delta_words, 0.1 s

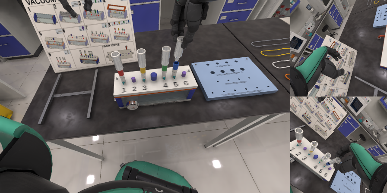R 84 178 293, -1 100 2, -26 -2 97, 16, tips 15 30 124, 24 61 125, 6 61 126, -10 43 58, -21 41 52. L -210 144 433, 0 100 0, -60 0 -80, 36, tips 15 -21 124, 24 -72 125, 7 -73 125, -10 -40 66, -22 -39 59. Base. Head 17 46. Camera 1231, -5 83 56, 100 5 0

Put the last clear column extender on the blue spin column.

R left 1 down 1 tipaway 0 close 15t500508498i499497499m499495498r500500501l500500500 L right 0 close 1t500500500i500500500m500500500r500500500l500500500
